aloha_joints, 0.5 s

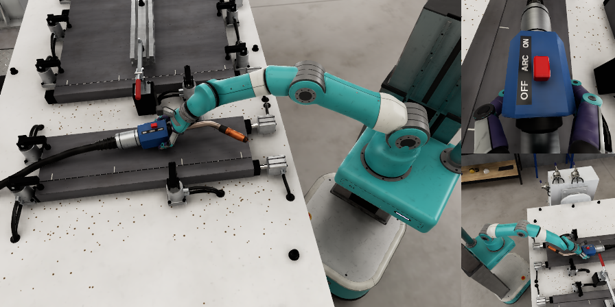R joints 63 62 55 28 25 29, 408 -588 72, 50 -52 -70, -63 -77 11, 57, tips 0 -38 122, 10 36 123, -10 31 123. Torso joints 469. Camera 820 2 969, -45 -35 -82, -60 80 -1
[1.107, 1.078, 0.968, 0.497, 0.443, 0.507, 0.53, 0.000, -0.038, 0.122, 0.010, 0.036, 0.123, -0.010, 0.031, 0.123, 0.469]

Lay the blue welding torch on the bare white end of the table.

[1.094, 0.847, 0.977, 0.120, 0.714, 0.757, 0.40, 0.000, -0.011, 0.116, 0.010, 0.014, 0.119, -0.010, 0.010, 0.119, 0.470]
